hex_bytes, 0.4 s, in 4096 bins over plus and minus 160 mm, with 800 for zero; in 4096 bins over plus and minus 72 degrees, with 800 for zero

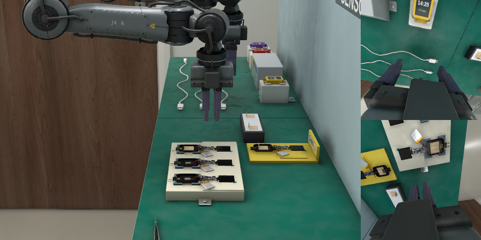R 67 445 1226, 0 100 0, -100 0 4, 14. L 135 412 1535, 0 100 0, -3 0 -100, 94. Base. Camera 521, 0 35 94, 100 1 0

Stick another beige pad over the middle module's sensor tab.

49353080A800800800DAA800800800800800800000800800800
